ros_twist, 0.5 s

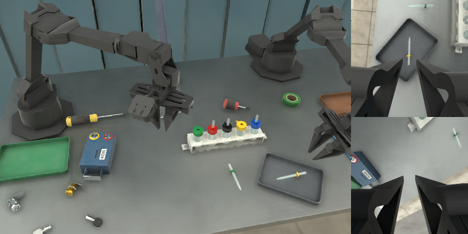R 420 -155 1010, 6 -3 -100, 70 71 2, 20. L 572 227 921, -9 -44 -89, -99 16 2, 24. Camera 961 -322 1567, -69 26 -68, 35 94 1

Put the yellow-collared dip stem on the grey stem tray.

right_twist: {linear: {x: 0.000, y: 0.000, z: 0.000}, angular: {x: 0.00, y: 0.00, z: 0.00}}
right_gripper: {position: 0.019}
left_twist: {linear: {x: -0.001, y: 0.000, z: 0.029}, angular: {x: 0.00, y: 0.00, z: -0.01}}
left_gripper: {position: 0.024}
